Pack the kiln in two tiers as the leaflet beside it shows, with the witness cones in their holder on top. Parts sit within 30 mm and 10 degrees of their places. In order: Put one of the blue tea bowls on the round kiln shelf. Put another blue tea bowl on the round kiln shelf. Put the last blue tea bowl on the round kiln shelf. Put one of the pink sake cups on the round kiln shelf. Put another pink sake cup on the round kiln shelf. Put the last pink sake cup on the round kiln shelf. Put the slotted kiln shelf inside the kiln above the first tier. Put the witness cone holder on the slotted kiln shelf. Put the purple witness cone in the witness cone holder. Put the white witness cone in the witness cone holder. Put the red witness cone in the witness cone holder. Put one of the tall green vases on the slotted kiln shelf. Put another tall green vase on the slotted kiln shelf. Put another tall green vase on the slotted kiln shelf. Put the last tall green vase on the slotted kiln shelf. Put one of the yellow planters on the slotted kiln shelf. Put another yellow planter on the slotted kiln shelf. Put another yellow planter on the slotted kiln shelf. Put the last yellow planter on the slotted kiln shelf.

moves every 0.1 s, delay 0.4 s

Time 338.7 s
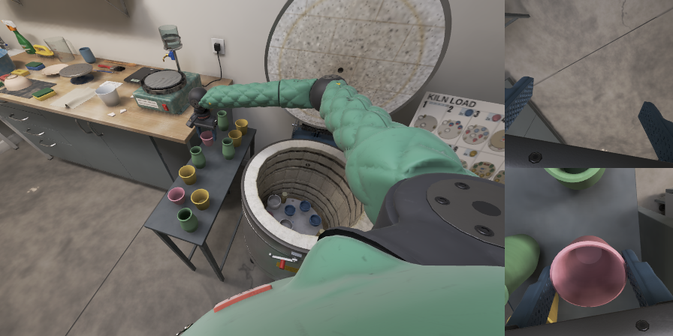C550 R446658433499600500404499527067e566578394 L286555257500600500414500450110e327541144 E470550

R552486477
R554495475
R556499475
R554500476
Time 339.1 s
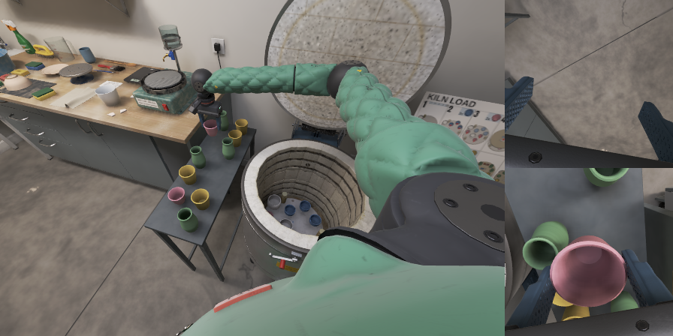C550 R459641428499600501404499527067e582569394 L286555257500600500414500450110e327541144 E470550

R555500475
R555500475
R554500476e542491479
R555500476e544490476
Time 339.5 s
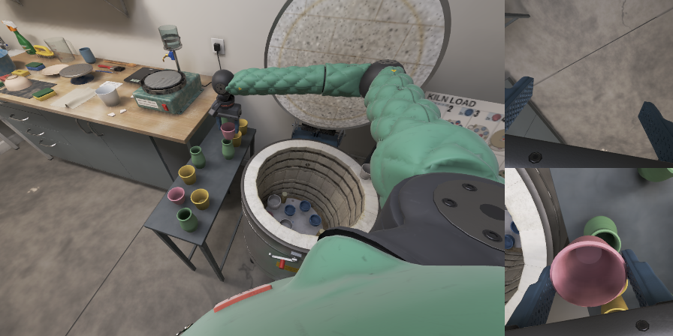C550 R480640418499600501404499527067e603567387 L286555257500600500414500450110e326541144 E470550

R554499476
R556500475
R553499476
R554500476
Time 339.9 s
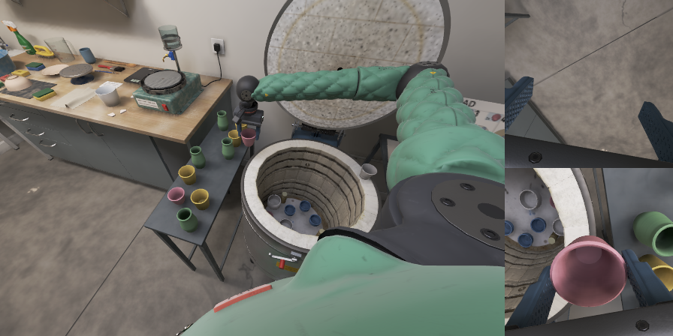C550 R502640408499600501404499527067e624564377 L285555257500600500414500450110e326541144 E470550

R553500476
R554502476
R554505475
R552509476
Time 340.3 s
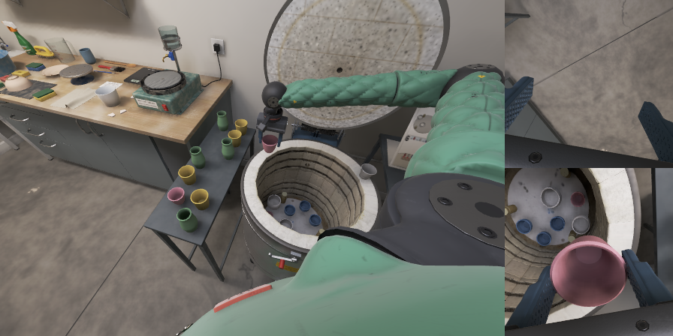C550 R524640398499600500404499527067e644560362 L285555258500600500414500450110e325540144 E470550

R550515477
R548523477
R543531478
R538538480
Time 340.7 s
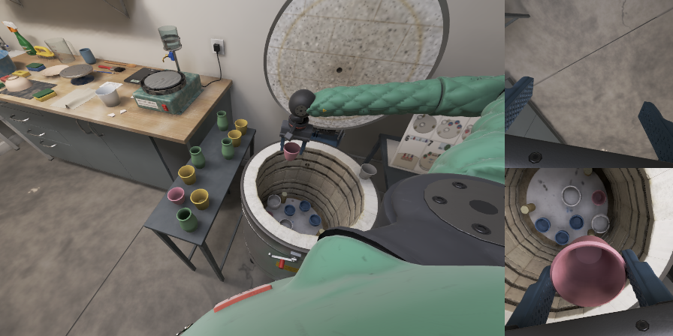C550 R546643388499600500404499527067e661555344 L285555258500600500414500450110e325540145 E470550

R532543483
R526548486
R520551488
R514553490
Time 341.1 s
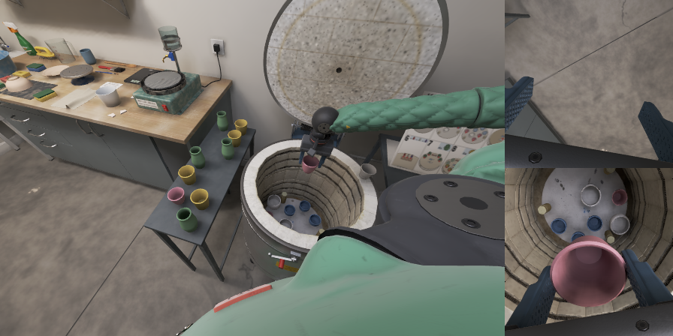C550 R564655380499600500404499527067e669550331 L285555258500600500414500450110e325540145 E470550

R510556492
R508554493
R508555493
R508556493
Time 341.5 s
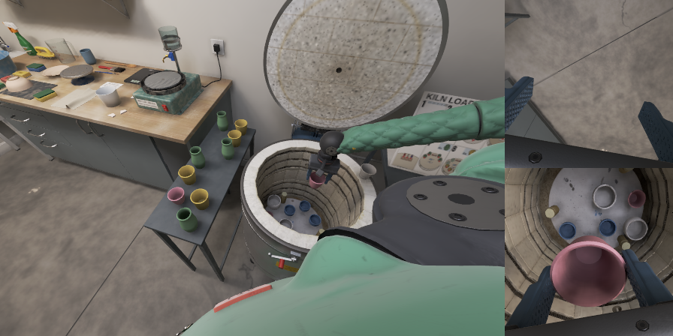C550 R572677375499600500404499527067e669552333 L284555258500600500414500450110e325540146 E470550

R508556492e480524525
R507554493e479524524
R507557494
R508558492
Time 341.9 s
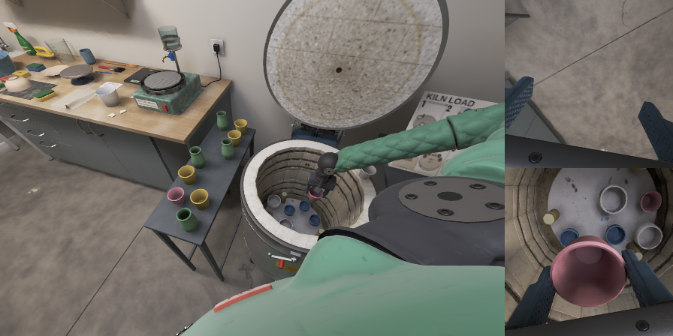C550 R576701372499600500404500527067e663561341 L285555258500600500414500450110e325540145 E470550

R507554494
R506554494
R505557494e472537518
R504556495
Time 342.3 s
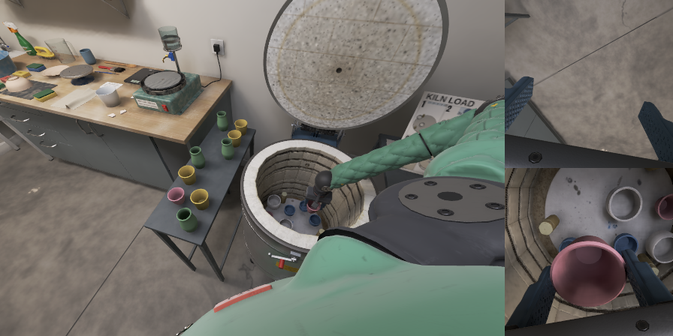C550 R578726369499600500404499527067e655572349 L285555258500600500414500450110e325540145 E470550

R503555497
R504555497
R502555498
R501553499e468541507
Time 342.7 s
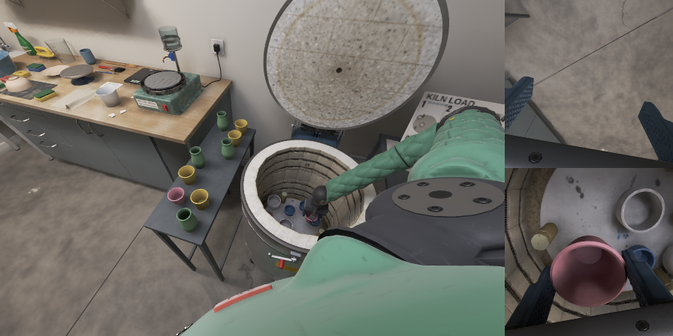C550 R580749367499600500404499527067e644586356 L285555258500600500414500450110e325540145 E470550

R500548499
R500540501
R501534499
R501523500
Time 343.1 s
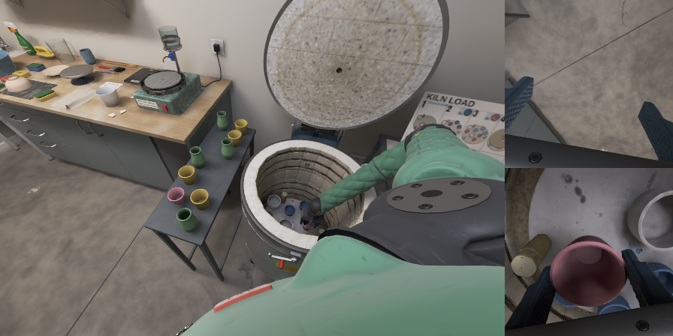C550 R581773366499600500404499527067e633604358 L285555258500600500414500450110e325540145 E470550

R501510499
hold
hold
hold
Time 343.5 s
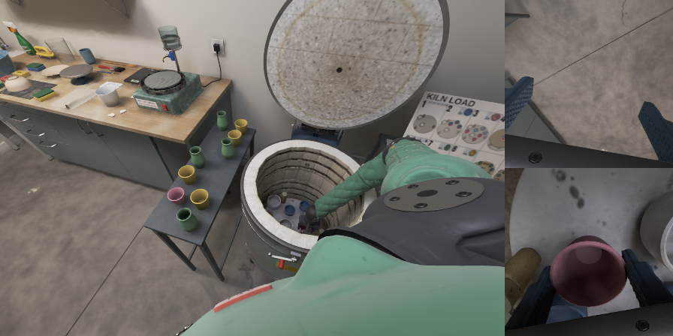C550 R581788366499600500404499527067e624615358 L285555258500600500414500450110e325540145 E470550

hold
hold
R499499500
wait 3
R501509498
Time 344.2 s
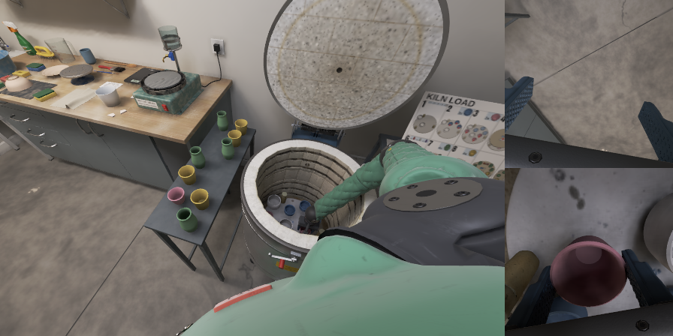C550 R581788367499600500404499527067e624615358 L285555258500600500414500450110e325540145 E470550

R501517497
R501519497
R501513499
R500507499
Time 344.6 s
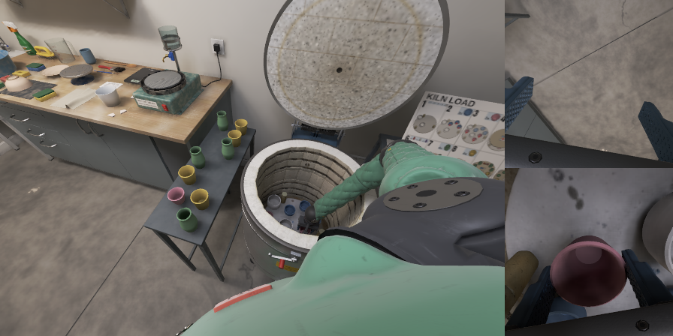C550 R581789367499600500404499527067e623616357 L285555258500600500414500450110e325540145 E470550

R501502500
hold
R501501499500500499500
hold
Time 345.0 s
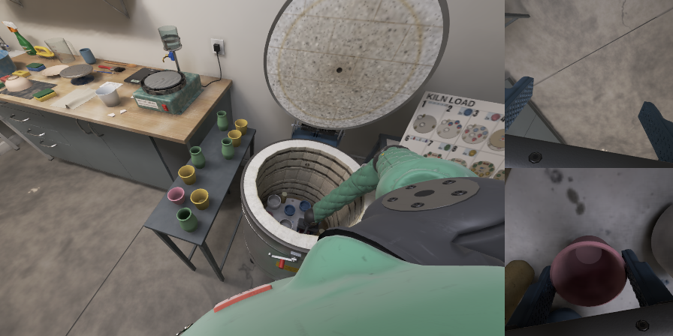C550 R581796366499600500404499527067e620621356 L285555258500600500414500450110e325540145 E470550

hold
R501502499500500500516
hold
hold
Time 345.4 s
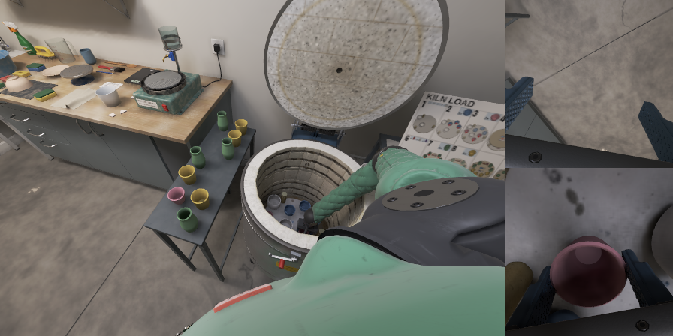C550 R581796366500600500404500527067e620621357 L285555258500600500414500450110e325540145 E470550

hold
R500496500
R501484500
R501469500e514476507
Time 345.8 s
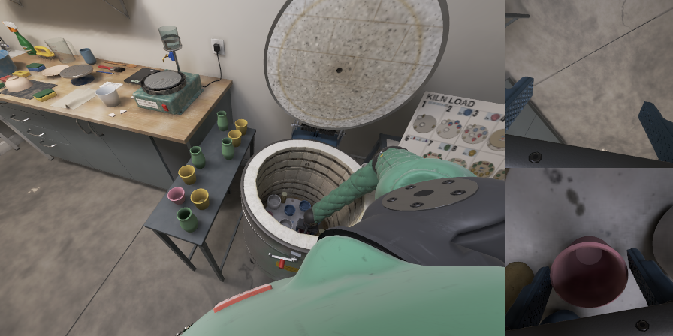C550 R581796366500600500404500527083e620622356 L285555258500600500414500450110e325540145 E470550

R502456500
R500450499
R501445499
R500445499499501500500
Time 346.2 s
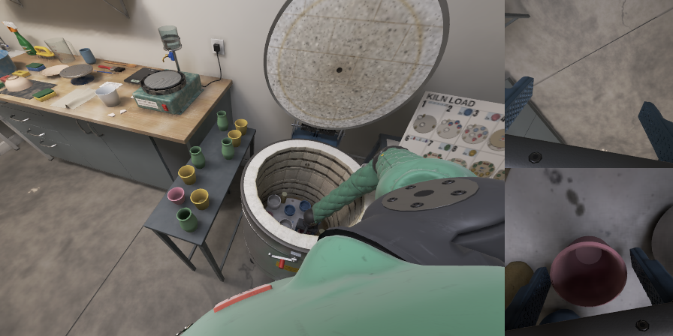C550 R581792366500600500404500527083e624616357 L285555258500600500414500450110e325540145 E470550

R499444500499502501500
R498443501499503501500e523460498
R498444501
R496444503499503500500
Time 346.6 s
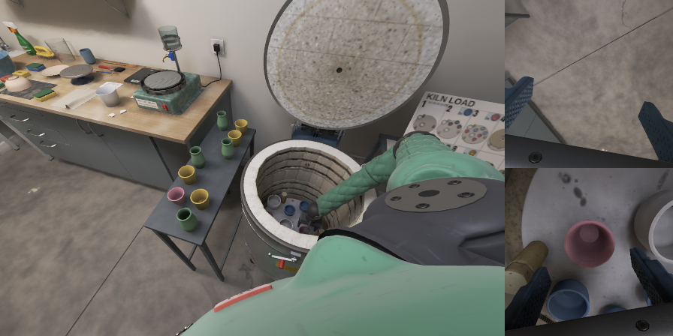C550 R581771366500600501404500527083e636600357 L285555258500600500414500450110e325540145 E470550

R496444503498503500500
R494443503498503501500
R494445503499503501500
R495445504499503501500
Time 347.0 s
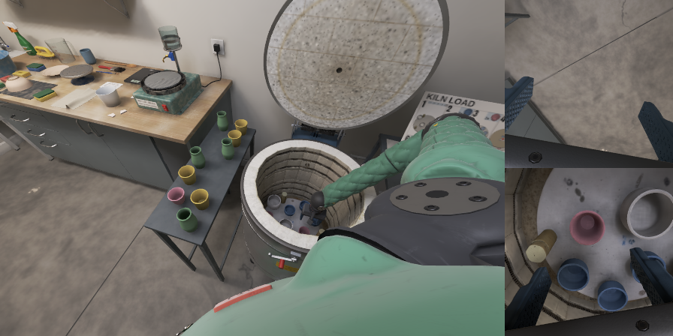C550 R580748366500600500405500530083e646584354 L285555258500600500414500450110e325540145 E470550

R494445505498503501500
R494444504498503500500
R493444504499504500500
R493444504499504501500
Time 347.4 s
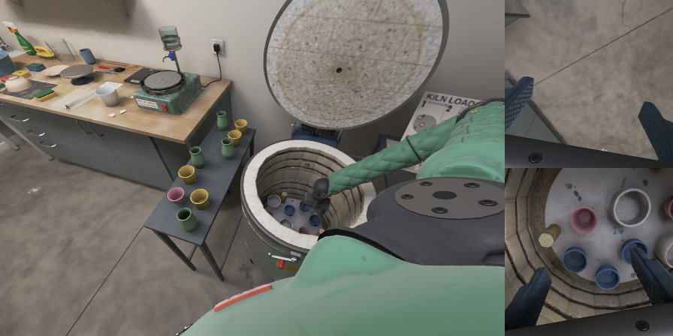C550 R577725368499600498406500535083e656570348 L285555258500600500414500450110e325540145 E470550

R493445504498503501500
R491446504498503501500
R487445504499504500500
R483448503499504500500
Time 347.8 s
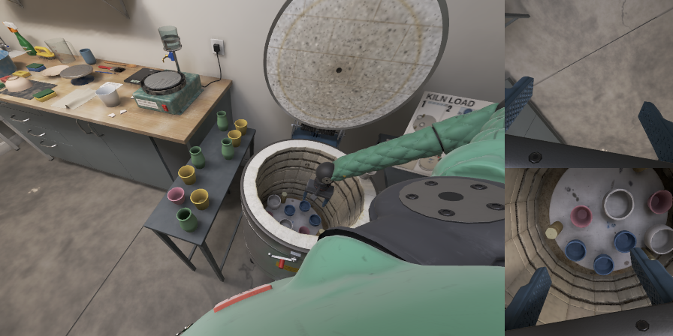C550 R574701370498600497408500540083e664559340 L285555258500600500414500450110e325540145 E470550

R477450502498504501500
R471452502498504501500
R466457500499504501500
R460461499499504501500
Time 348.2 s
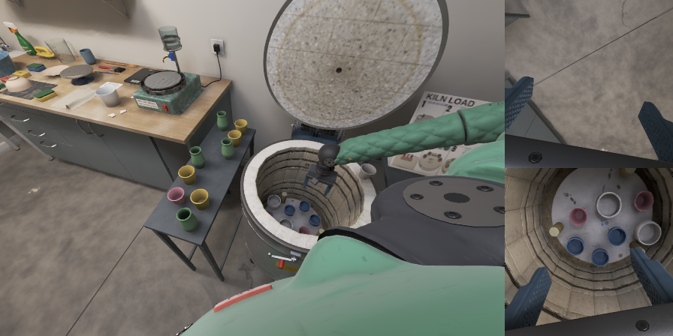C550 R570679372498600495410500544083e668553334 L285555258500600500414500450110e325540145 E470550

R456469497499504501500
R451475496498503501500
R448482496498503501500e468516542
R445487495499504501500
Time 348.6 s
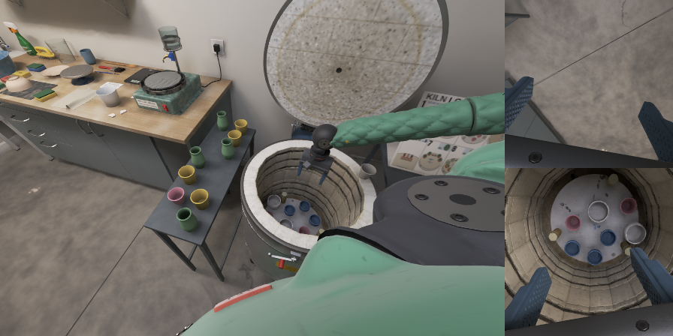C550 R557660372496600494413500549083e666553336 L285555258500600500414500450110e325540145 E470550

R442491494499504501500
R442496492499504501500
R446500493499504501500
R446501493499504501500
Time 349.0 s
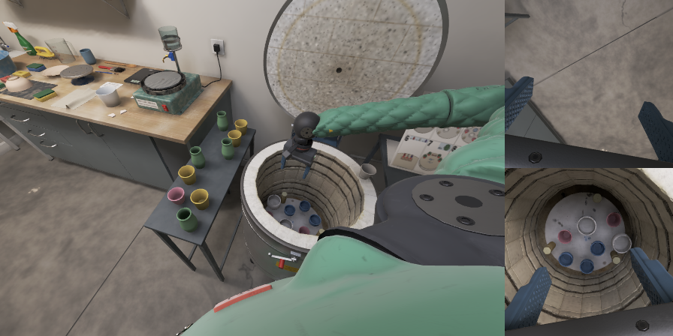C550 R538651371495600492416500554083e656559351 L285555258500600500414500450110e325540145 E470550

R446502493499503501500e447517539
R446503493499503501500e446516536
R445503493499504501500e445517533
R446503493499504501500e445517529
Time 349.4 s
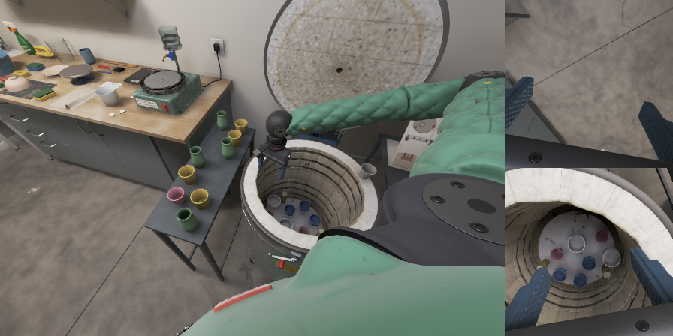C550 R513649368493599490419500559083e637566368 L285555258500600500414500450110e325540145 E470550

R446502493500503502500e444516526
R447502493500503502500e444514523
R446503492500503501500e442515521
R447502493499503501500
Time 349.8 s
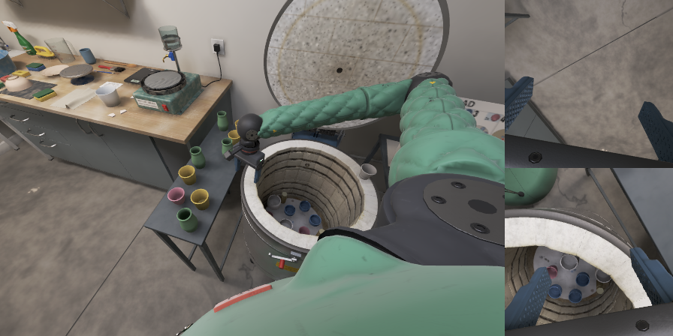C550 R490651365492599489422501563083e615573381 L285555258500600500414500450110e326540145 E470550

R446502493499503501500
R447503493500503501500
R446502493500503502500
R447502494
